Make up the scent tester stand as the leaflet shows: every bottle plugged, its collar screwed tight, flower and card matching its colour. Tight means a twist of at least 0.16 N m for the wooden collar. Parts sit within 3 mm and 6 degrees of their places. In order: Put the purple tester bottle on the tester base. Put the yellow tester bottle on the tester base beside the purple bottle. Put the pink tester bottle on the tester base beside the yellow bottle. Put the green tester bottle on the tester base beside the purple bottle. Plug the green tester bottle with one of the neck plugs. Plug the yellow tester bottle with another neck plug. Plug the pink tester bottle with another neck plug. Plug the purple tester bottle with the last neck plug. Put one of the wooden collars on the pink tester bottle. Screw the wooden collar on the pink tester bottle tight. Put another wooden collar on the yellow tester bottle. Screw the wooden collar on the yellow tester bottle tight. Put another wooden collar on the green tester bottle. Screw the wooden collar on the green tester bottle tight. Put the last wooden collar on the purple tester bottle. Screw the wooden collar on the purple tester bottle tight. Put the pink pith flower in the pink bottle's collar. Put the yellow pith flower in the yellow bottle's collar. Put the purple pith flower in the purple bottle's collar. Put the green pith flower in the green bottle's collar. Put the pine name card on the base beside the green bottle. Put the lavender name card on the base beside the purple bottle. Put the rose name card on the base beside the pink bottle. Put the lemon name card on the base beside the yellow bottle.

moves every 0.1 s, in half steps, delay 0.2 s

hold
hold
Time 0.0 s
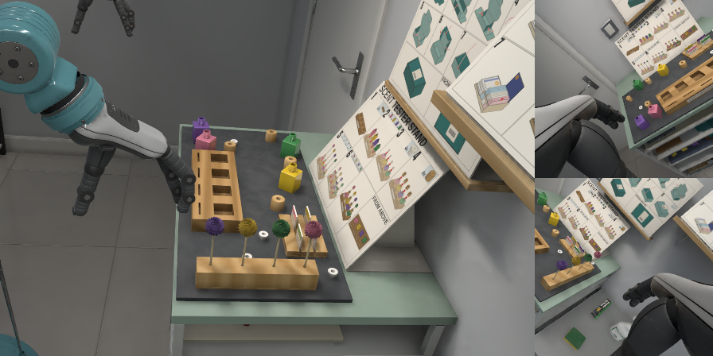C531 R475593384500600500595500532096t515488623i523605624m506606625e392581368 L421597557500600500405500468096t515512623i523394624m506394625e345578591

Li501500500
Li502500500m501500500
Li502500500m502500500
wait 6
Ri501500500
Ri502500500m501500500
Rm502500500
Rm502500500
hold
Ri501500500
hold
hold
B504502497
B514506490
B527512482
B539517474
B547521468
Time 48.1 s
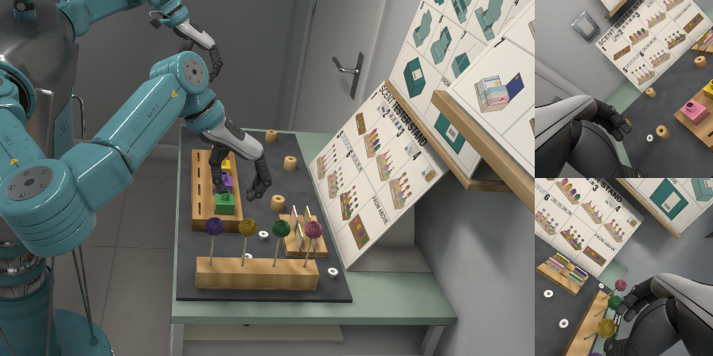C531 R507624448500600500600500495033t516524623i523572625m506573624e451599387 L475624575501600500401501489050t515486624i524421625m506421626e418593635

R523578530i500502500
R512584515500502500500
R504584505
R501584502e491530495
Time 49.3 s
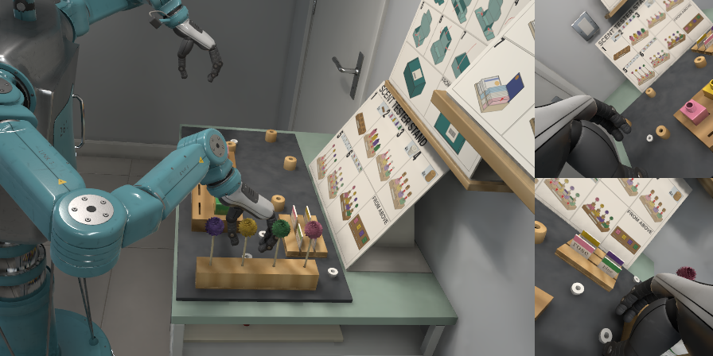C531 R516662459500600500600500494039t515520624i524573625m506573625e458615394 L475624575500600500401500489050t515486624i524421625m506421626e418594635

R499510498t501506500i500496500m500495500
R499520498i500496500m500495500
R499528498t500505500i500496500m500495500
R499532498t500504500i500496500m500495500
R500528500t500504500i500496500m500495500
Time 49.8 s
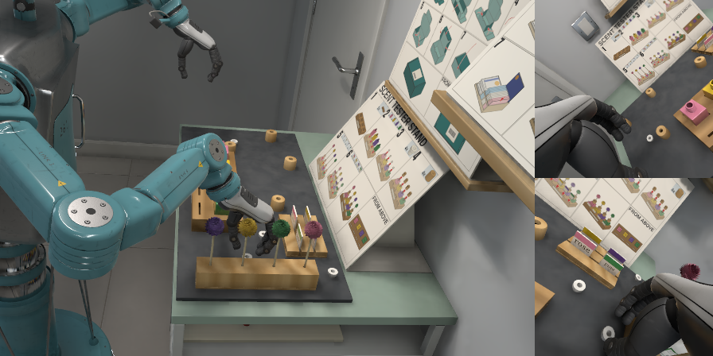C531 R516665458500600500600500494029t516525624i524570625m506568625e457615394 L475624575500600500401501489050t515486624i524421625m506421626e418593635

R500522500t500504500i500496500m500495500
R500512500t500504500i500496500m500495500
Rt499504500i500496500m500495500
Rt499504500i500496500m500495500
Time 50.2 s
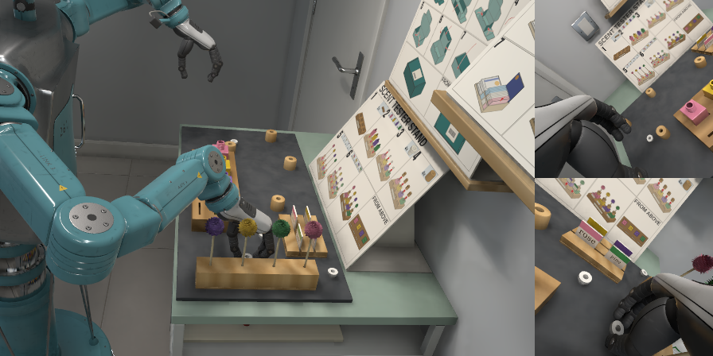C531 R516670458500600500600500494019t516530624i524565625m506562625e457618395 L475624575500600500401501489050t515486624i524421625m506421626e418593635

Rt500499500i500496500m500500499
Ri500495500
Ri500495500
Rt500505499i500500499m500497500
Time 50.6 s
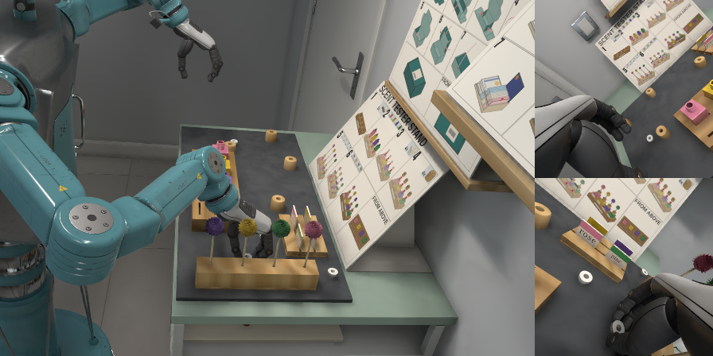C531 R516670458500600500600500494015t515530625i524560625m506561626e457618395 L475624575500600500401501489050t515486624i524421625m506421626e418593635

R500496500t500506499
R499480503500498500500i500502500
R496460510500496500500t500504499m500498499
R485448532500490500500i500499500
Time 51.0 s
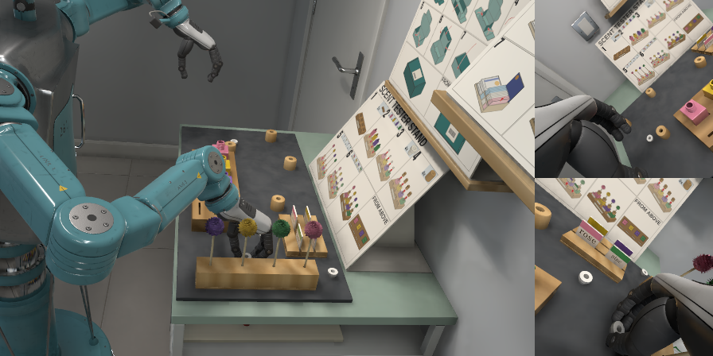C531 R516670458500600500600500494014t515531624i524560625m506560626e457618395 L475624575500600500401500489050t515486624i524421625m506421626e418593635

R475444555500480500500m500497498e523478519
R467440573500474500500e531476529
R462440582500472500500e534478538
R460440585500472500500
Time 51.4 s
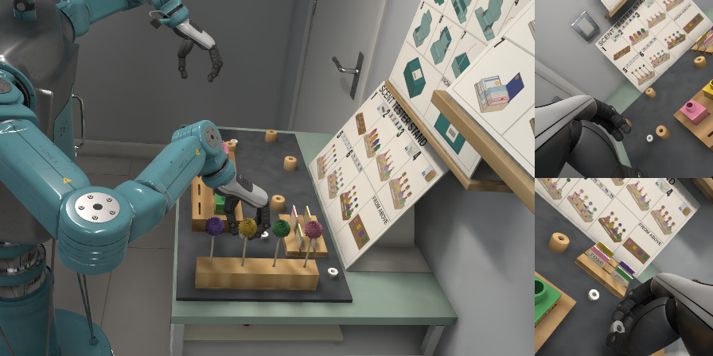C531 R512658467500600500600500505014t515531624i524560625m506560626e459615396 L475624575500600500401501489050t515486624i524421625m506421626e418593635

R463442581500472500500
R470456566500476500500
R477474550500484500500
R486500529500490500500
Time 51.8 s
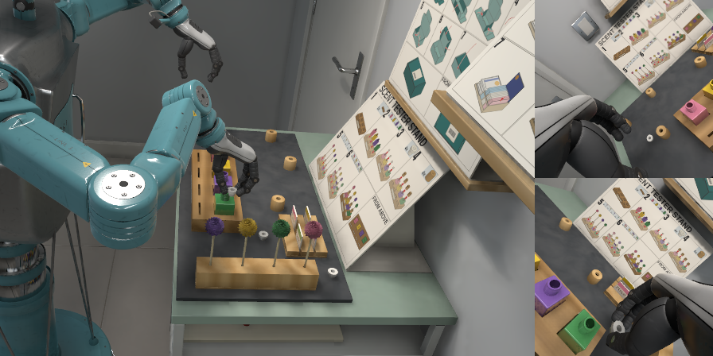C531 R504646485500600500597500525014t515531624i524560625m506560625e467610405 L475624575500600500401500489050t515486624i524421625m506421626e418593635

R493520514
R497520503501498502500
hold
R502502499
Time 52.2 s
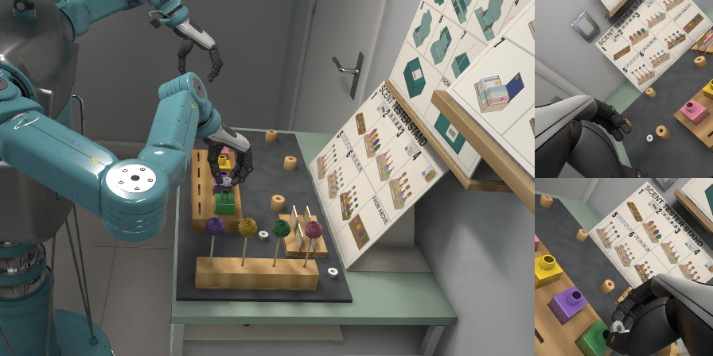C531 R501647490500600500595500531014t515531624i524560625m506560625e470610410 L475624575500600500401500489050t515486624i524421625m506421626e418593635

hold
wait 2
R496506501499500498500
R492512501499500496500
R494512502
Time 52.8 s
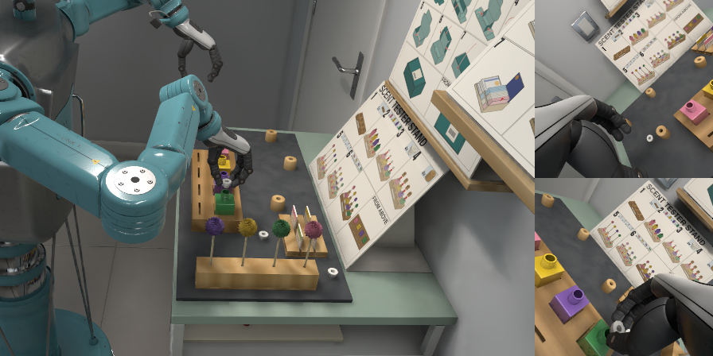C531 R501647490500600500595500531014t515531624i524560625m506560625e470611410 L475624575500600500401501489050t515486624i524421625m506421626e418593635

R502510499497502499500
R506508498500506500500
R506508498500512500500
R506506500500520500500
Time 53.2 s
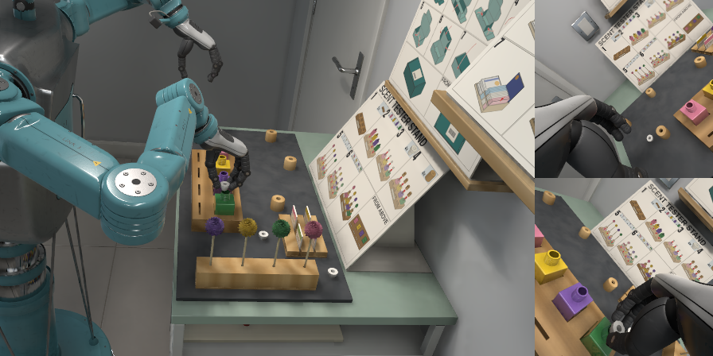C531 R501649490502600499595499531014t515531624i524560625m506560625e470612410 L475624575500600500401501489050t515486624i524421625m506421626e418593635

R504506500500526500500e511498522
R500504500500532500500
R498504501502536499500
R498506501503536501500
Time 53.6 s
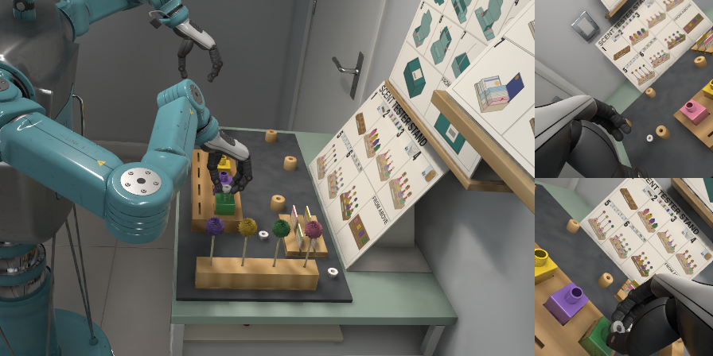C531 R502651490501600499598499518014t515531624i524560625m506560625e471613413 L475624575500600500401500489050t515486624i524421625m506421626e418593635

R498506501501534502500
R500504500501522502500
R500502500500508500500
hold
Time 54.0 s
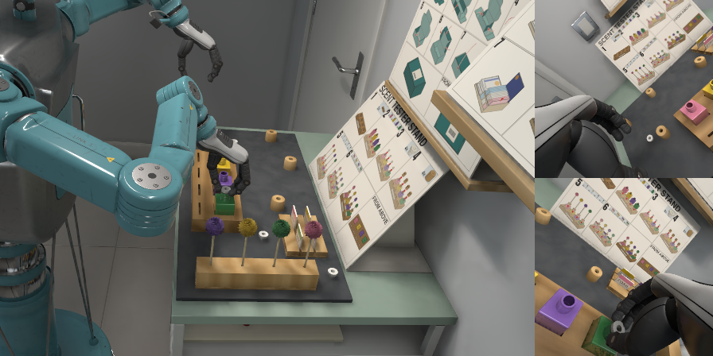C531 R501652490500600500600500492014t515531624i524560625m506560625e473614419 L475624575500600500401500489050t515486624i524421625m506421626e418593635

hold
Rt500502499i500501500
Rt500501500i500501500m500499500
Rt500499500m500501500
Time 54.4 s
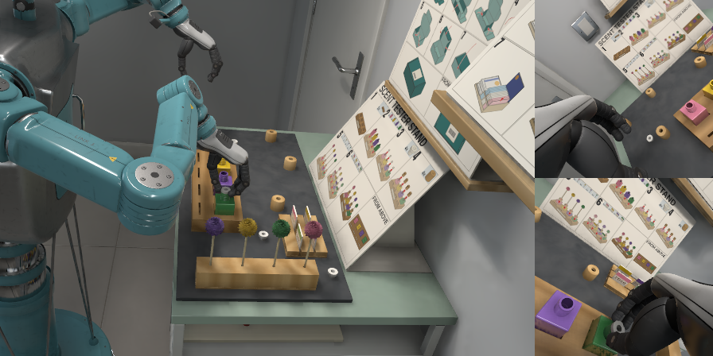C531 R501652490500600500599500488014t515531624i524560625m506560625e474615420 L475624575500600500401501489050t515486624i524421625m506421626e418593635

R500502500t500499500i500501500m500502500
Rt500498500i500502500m500502500
Rt500497500i500503500m500503500
Rt500494500i500506500m500506500
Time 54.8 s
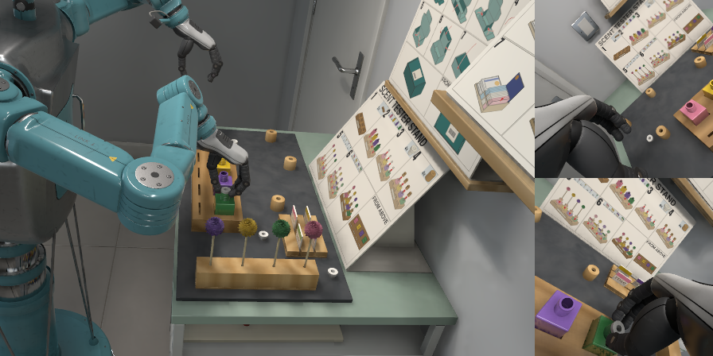C531 R501652490500600500599500488016t515530624i524561625m506562625e474615420 L475624575500600500401501489050t515486624i524421625m506421626e418593635

Rt500490500i500511500m500511500
Rt500493500
hold
hold
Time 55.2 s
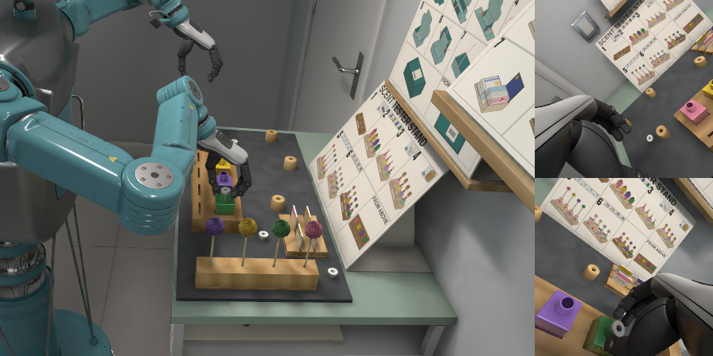C531 R501652490500600500599500488029t515524624i524567625m506568625e474615420 L475624575500600500401500489050t515486624i524421625m506421626e418593635

Rt500499500i500501500
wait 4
R500496500
R500482500
R500466500500498500500e506466498
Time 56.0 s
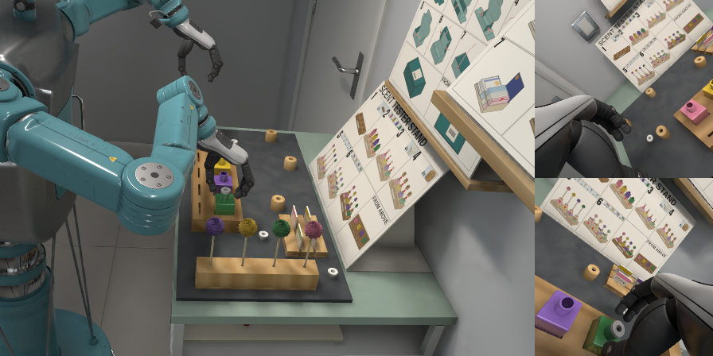C531 R501652490500600500599500488039t515520624i524574625m506574626e474615420 L475624575500600500401501489050t515486624i524421625m506421626e418593635

R506466498500490500500e503454486
R514474492500478500500e495466470
R523488489501462502500e484486455
R532500483501446502500e473506442
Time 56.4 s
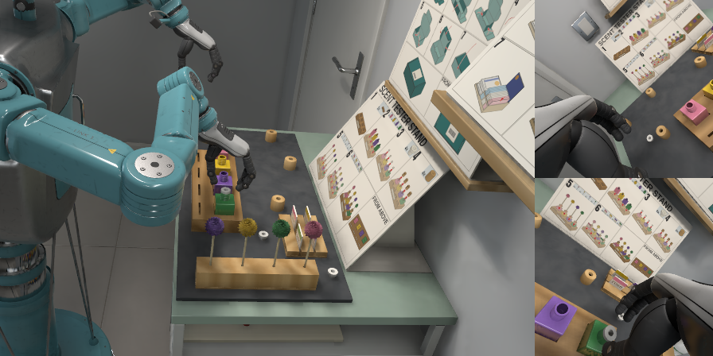C531 R502647490501600500600499491039t515520624i524574625m506574626e474609419 L475624575500600500401500489050t515486624i524421625m506421626e418593635

R541506479500434500500
R547508477500424500500
R551510476502420499500
R550510474502422499500
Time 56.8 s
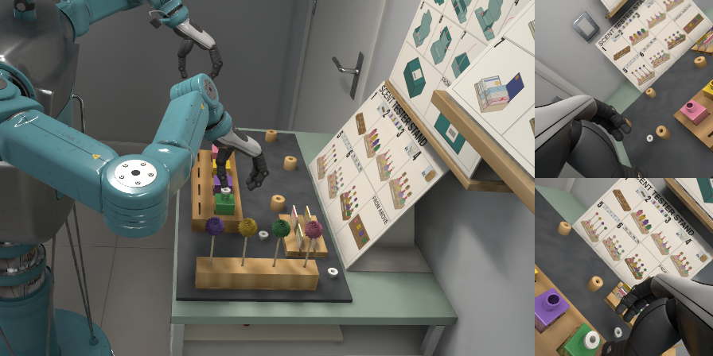C531 R508646486500600500596501528039t515520624i524574625m506574626e469609409 L475624575501600500401501489050t515486624i524421625m506421626e418593635

R546514475502424499500
R543522479502430499500
R535540484501446497500
R522556491501464497500
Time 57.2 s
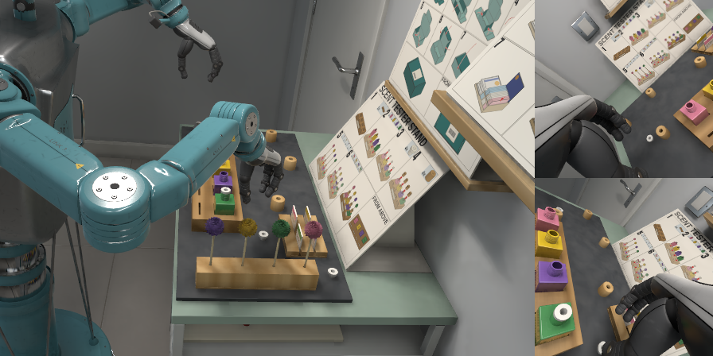C531 R518648481499600500565501576039t515520624i524574625m506574626e465610402 L475624575501600500401501489050t515486624i524421625m506421626e418593635

R511554496500480500500
R504544499
R502524499
R499508498499500498500
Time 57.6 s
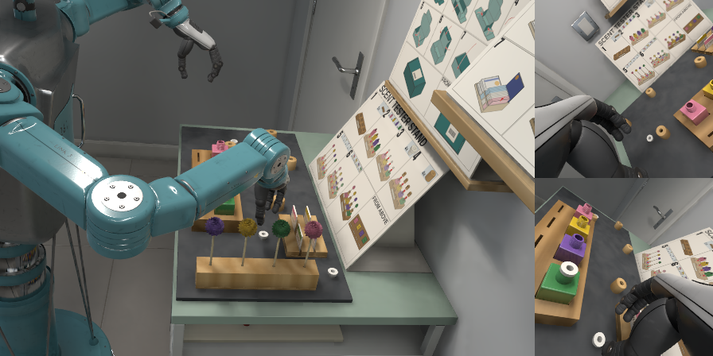C531 R524658479500600501540499592039t515520624i524574625m506574626e466615405 L475624575500600500401500489050t515486624i524421625m506421626e418594635

hold
hold
R500510500t500503500i500498500m500497500
R499522498t500505500i500496500m500494500
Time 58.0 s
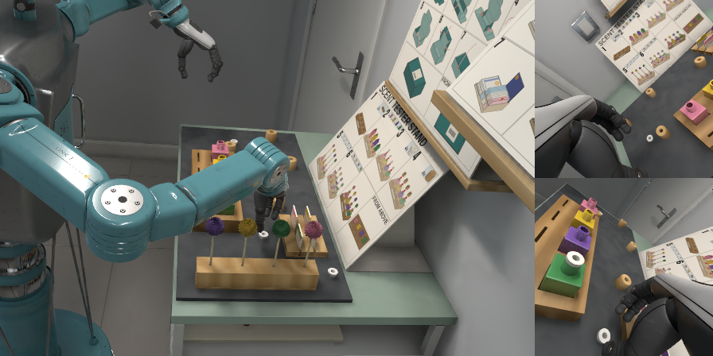C531 R524661478500600500540499592039t515520624i524574625m506574626e466616405 L475624575501600500401501489050t515486624i524421625m506421626e418593635

R499530496t500505500i500496500
R501532497t500505500i500496500m500494500
R499528498t500504500i500496500m500494500e501504502
R500522500t500504500i500496500m500494500
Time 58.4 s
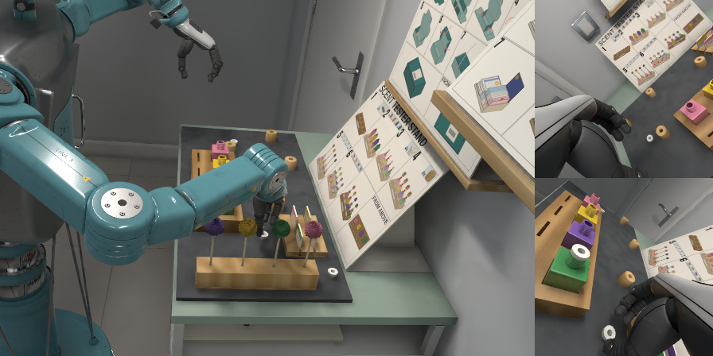C531 R524665478500600500540500592031t515524624i524570625m506569626e465618405 L475624575500600500401500489050t515486624i524421625m506421626e418593635

R502510499500500500500t500504500i500496500m500494500
R500504500t500505500i500496500m500494500
R500500500t500504500i500496500m500494500
Rt500505500i500496500m500494499
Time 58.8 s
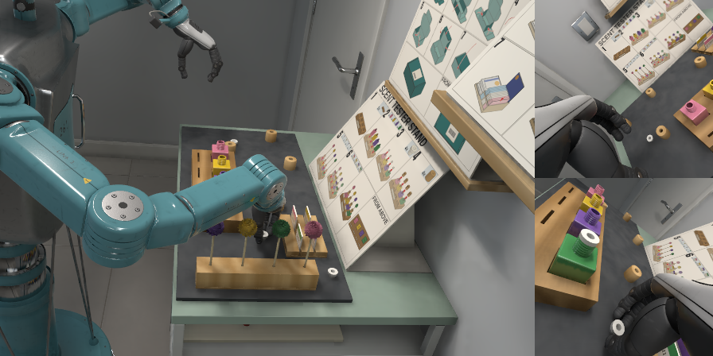C531 R524670478500600500540500592020t515529624i524566625m506562626e465619405 L475624575501600500401501489050t515486624i524421625m506421626e418593635

Rt499500500i500496500m500499499
Ri500495500
Rt500505499i499500500m500497499
R500496500
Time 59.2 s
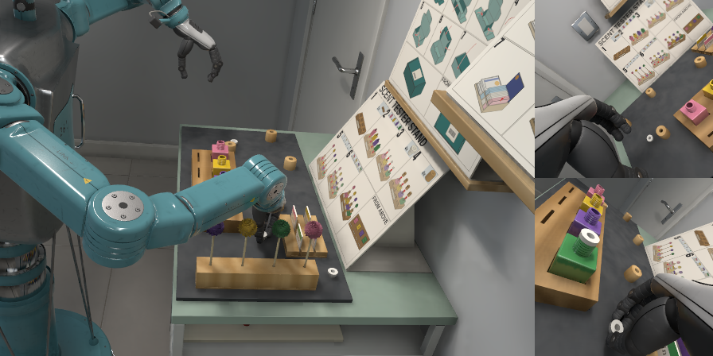C531 R524670478500600500540500592014t515531625i524561625m506558626e465619405 L475624575500600500401500489050t515486624i524421625m506421626e418593635

R500480500
R498462505i500499499
R487448522500506500500
R475444545500510500500
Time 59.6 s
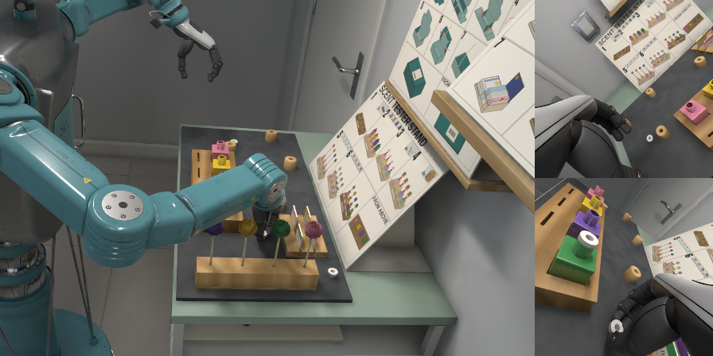C531 R524668478500600500540500592013t515532625i523562626m506558626e465619405 L475624575500600500401500489050t515486624i524421625m506421626e418593635

R461450565500514500500
R454460580500518500500
R450466586500520500500
R451466588501522502500e528480549
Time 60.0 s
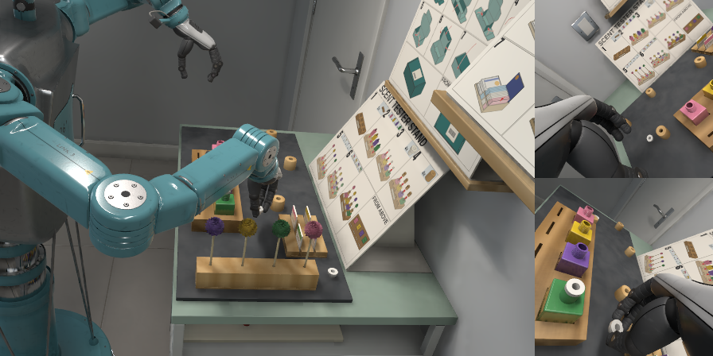C531 R519657486501600500546500589013t515532625i524562625m506557626e467614407 L475624575500600500401500489050t515486624i524421625m506421626e418593635

R451466588501522502500
R450466586500520500500
R450468585500520500500
R453468581500520500500
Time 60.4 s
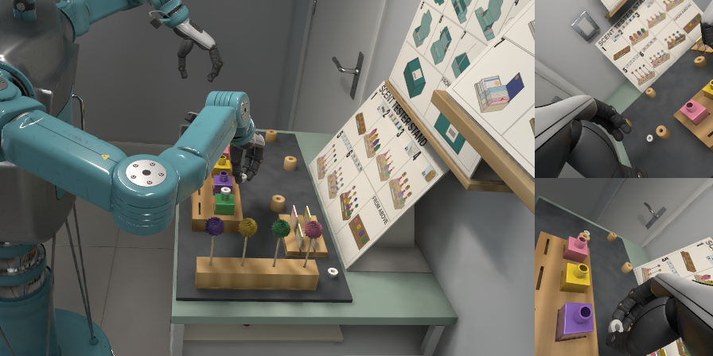C531 R509650505500600500559500581013t515532625i524562625m506557626e473611417 L475624575500600500401501489050t515486624i524421625m506421626e418593635

R461478569500516500500
R471490552502512499500
R484510530502508499500
R492524512
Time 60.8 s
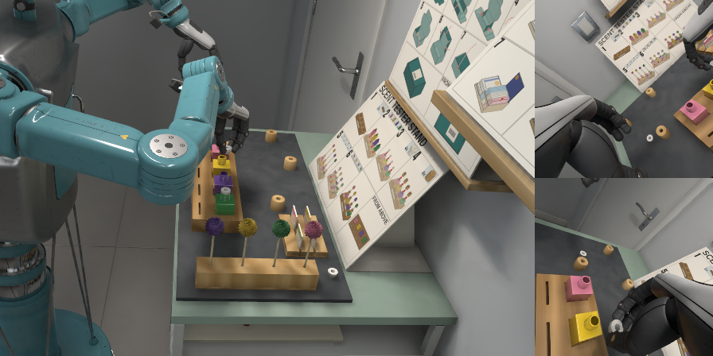C531 R499644523500600500569500572013t515532625i524562625m506557626e478608433 L475624575500600500401500489050t515486624i524421625m506421626e418593635

R497520503
R500508500
R500502500
hold
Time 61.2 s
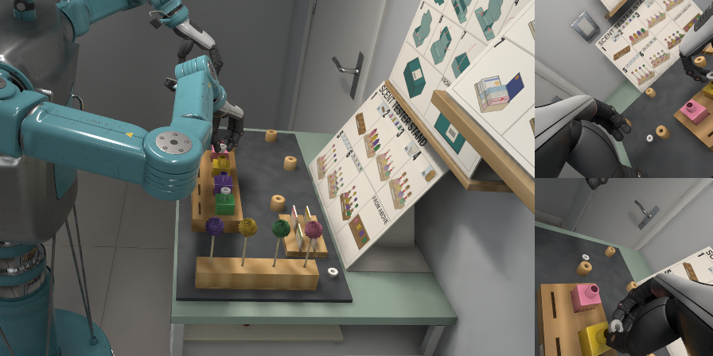C531 R497647527501600500572499569013t515532625i524562625m506557626e479609437 L475624575500600500401500489050t515486624i524421625m506421626e418593635

R500502500498500501500
R497508499496500501500
R497512497494500502500
R499512496
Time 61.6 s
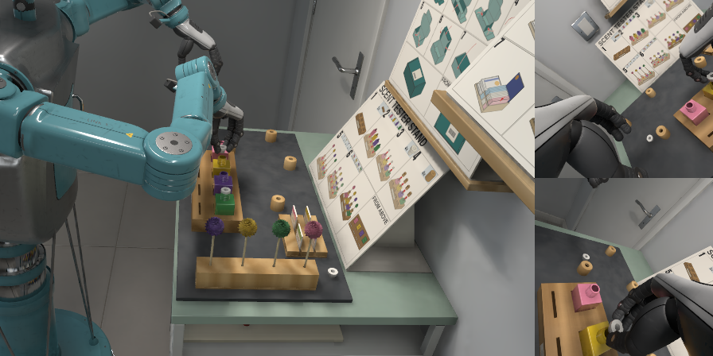C531 R497647527500600500572500569013t515532625i524562625m506557626e479610437 L475624575500600500401501489050t515486624i524421625m506421626e418593635

R504510499498502501500
R506508500500506500500
R504508500500512500500e502496506
R504506500500520500500
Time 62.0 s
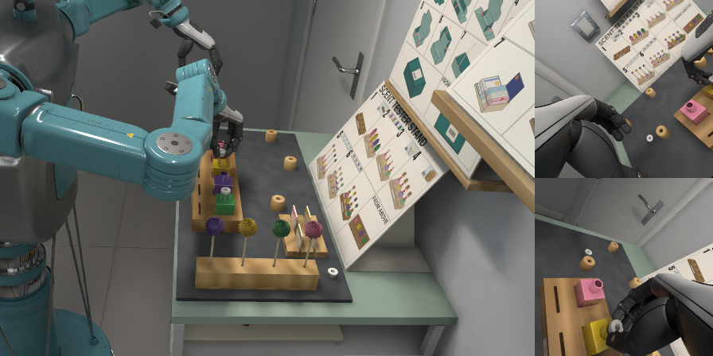C531 R497650526499600497573502569013t515532625i524562625m506557626e479610438 L475624575500600500401501489050t515486624i524421625m506421626e418593635

R504506500500526500500
R500504500502532499500
R496504500503536497500
R496506500503536497500
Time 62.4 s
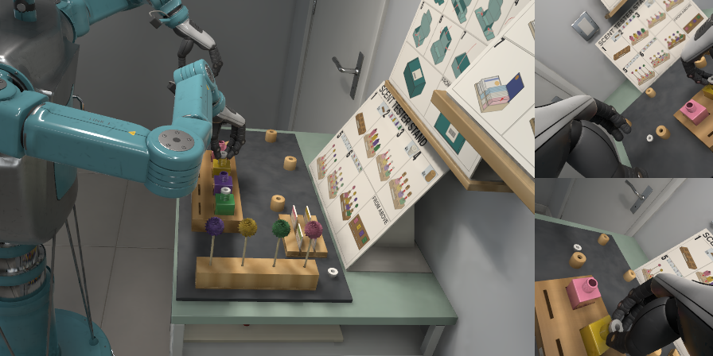C531 R498651526499600498583502556013t516532625i524562625m506557626e479610440 L475624575500600500401500489050t515486624i524421625m506421626e418594635

R497506499502534499500
R500504500502522499500
R500502500
hold
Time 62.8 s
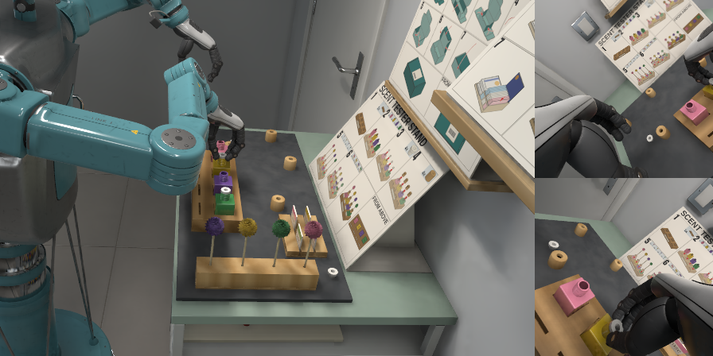C531 R497652526500600500594500534013t515532625i524562625m506557626e479612444 L475624575500600500401501489050t515486624i524421625m506421626e418594635

hold
R500502500t500503499i500499500m500498499 L514512503t500497500i500503500m500503500
Rt500501500i500499500m500499500 L529526508t500495500i500505500m500505500
Rt500499500i500501500m500501500 L548544511
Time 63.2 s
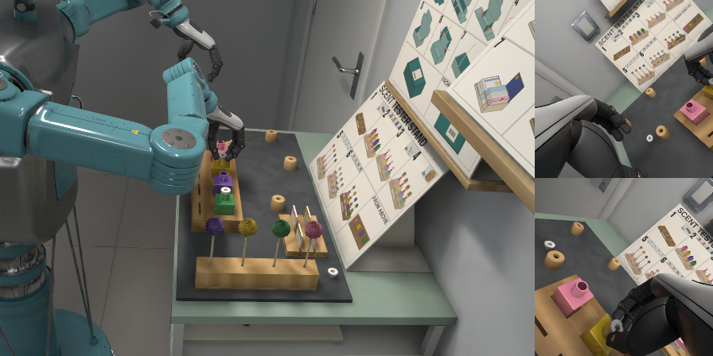C531 R497652526500600500595500532013t515532625i524562625m506557626e479612445 L475624575501600500401501489050t515486624i524421625m506421626e418594635

Rt500498500m500502500 L559556513t500496500i499502500
Rt500498500i500502500m500502500 L568562514t500488498i499505499m500505498
R500498500t500497500i500503500m500503500 L571566515500500500500t500499500i500501500m500501500e525522488
R500482500t500495500i500506500m500508500 L566572515e523522489
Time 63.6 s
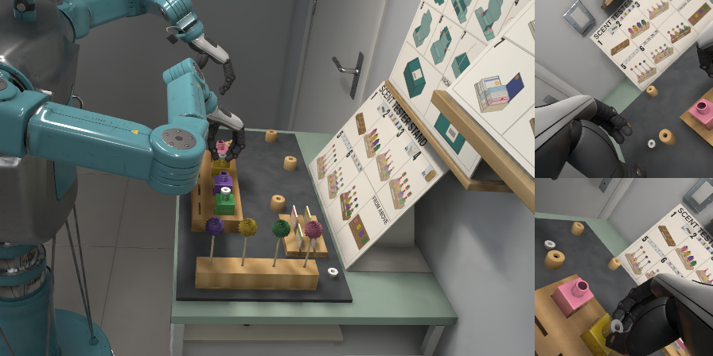C531 R497652526500600500595500532016t515530625i524563625m506559626e479612445 L486634577500600500401500489040t515480624i524426625m506426625e420598635

R501464497500502500500t500491499i500511500m500514499 L557574514
R512466487500506500500t500492499i500510500 L545576510
R526478473500512500500i500505500 L531576507
R543494451498522501500e500490468 L516564502
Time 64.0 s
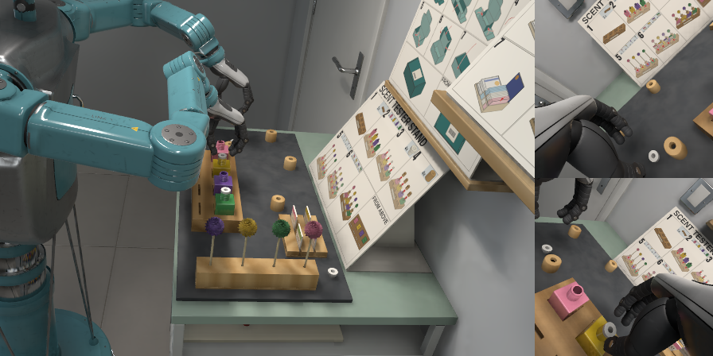C531 R498648525500600500595500531032t515524625i524571625m506569625e479610445 L499649580499600500401499489038t515479624i524427625m506427625e426603632

R556506435500528500500e496496458 L507546502
R565514425500532500500e494504453 L503524501
R570516421500534500500e494508457
R572516420500536500500e495504459
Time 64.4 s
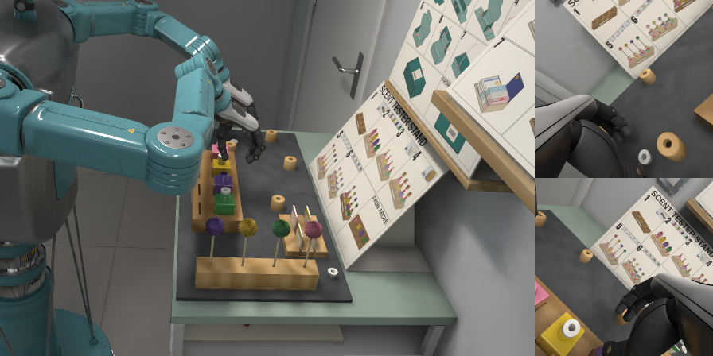C531 R507647514500600500599500515039t515520624i524574625m506574625e479608439 L503661581500600500401500489038t515480624i524427625m506427625e427609631

R572514420500536500500
R572514420500536500500
R572514420499534498500
R570514421499534498500
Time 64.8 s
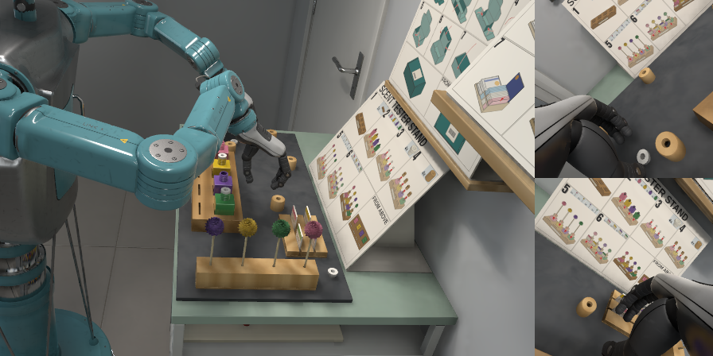C531 R522650497500600500599501488039t515520624i524574625m506574625e477609430 L503662580500600500401500489038t515480624i524427625m506427625e427609631

R572514420500536500500
R572516420500536500500e498496494
R572514420499536498500
R570512421499534498500
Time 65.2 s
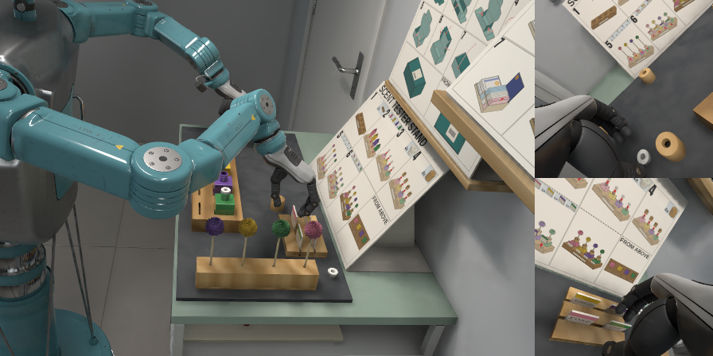C531 R538654479499600501593501463039t515520624i524574625m506574625e476611426 L503662580500600500401500489038t515480624i524427625m506427625e427609631

R568516421497534499500
R564514429499532498500
R554514442499526498500
R535520463499516498500
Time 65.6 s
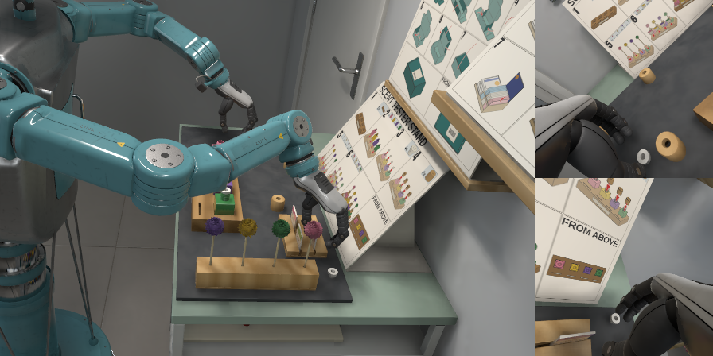C531 R552657462499600500580501440039t515520624i524574625m506574625e477610427 L503662580500600500401500489038t515480624i524427625m506427625e427609630

R518526480499508498500
R509520494499504498500
R502508499
hold
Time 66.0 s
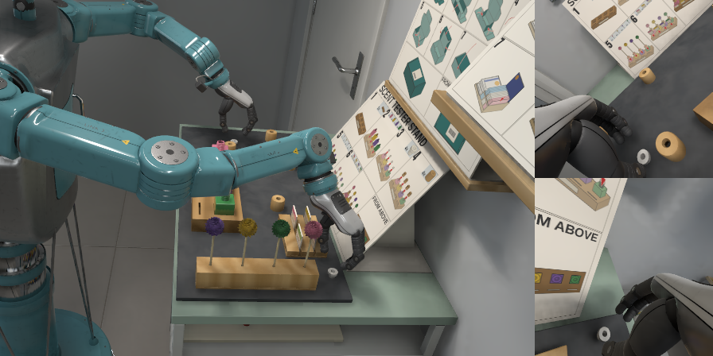C531 R559661454500600500573500432039t515520624i524574625m506574625e478611432 L503662580500600500401500489038t515480624i524427625m506427625e427609630

hold
L498510501t500498500i500502500m500503500
L498520501t500496500i500505500m500505500
L500530500500498500500t500496500m500505500
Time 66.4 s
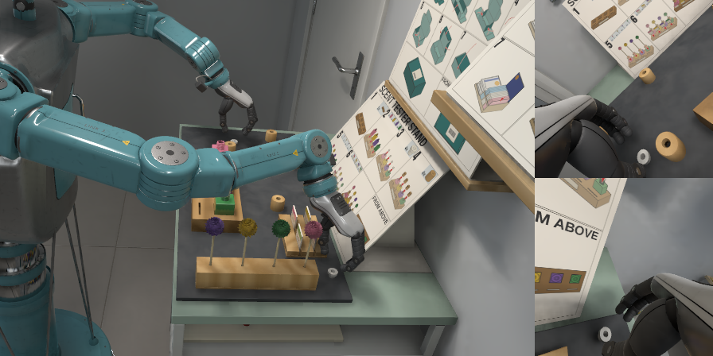C531 R559662454500600500573500431039t515520624i524574625m506574625e478612433 L503662580500600500401500489038t515480624i524427625m506427625e427609630

L499532498t500496500i500505500m500505500
L499530498t500496500i500505500m500505500
L500522500t500496500i500505500m500505500
L500512500t500496500i500505500m500505500
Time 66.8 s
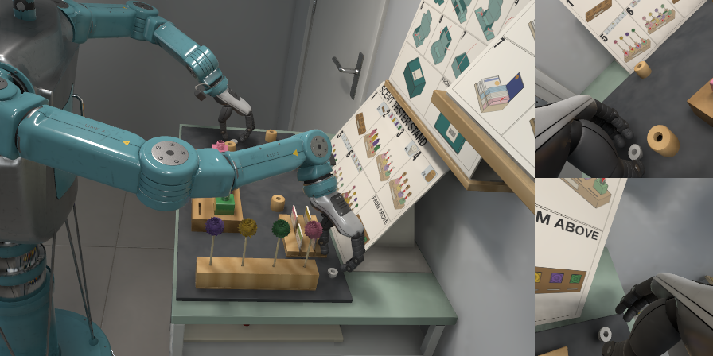C531 R559662454500600500573500431039t515520624i524574625m506574625e478612433 L502668580500600500401500488028t515475624i524433625m506433625e427611630

Lt500496500i500505500m500505500
Lt500495500i500505500m500505500
Lt499495500i500505500m500505500
Lt499500500i500505500m500506500
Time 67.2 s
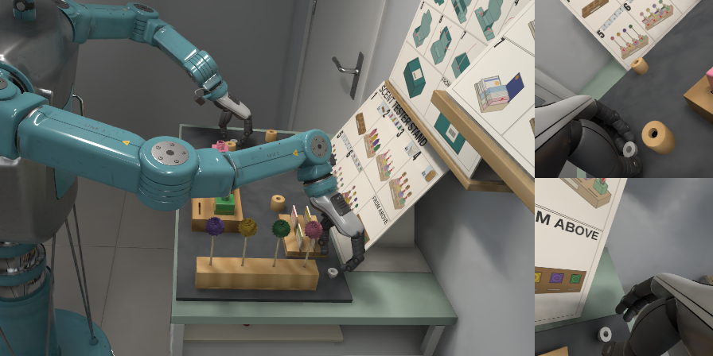C531 R559662454500600500573500431039t515520624i524574625m506574625e478612433 L502670580500600500401500488017t516471624i524439625m506439626e427613630

Lt500497499i499501499m500501499
Li499500499
L500496500
L500478500
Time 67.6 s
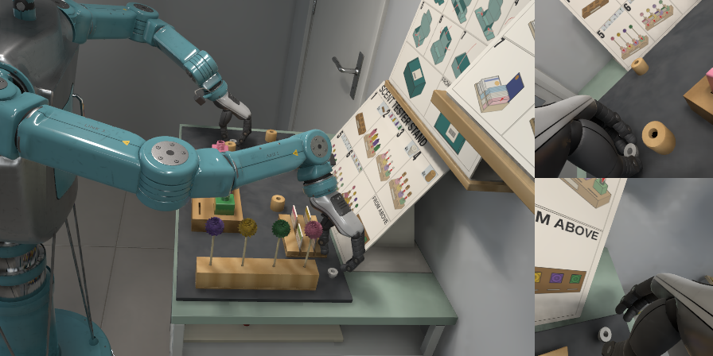C531 R559662454500600500573500431039t515520624i524574625m506574625e478612433 L502670580500600500401500488015t515471625i524441625m506442626e427613630

L500456494
L494440468500498500500
L488430442500494500500e535474484
L483434420500490500500e554474468
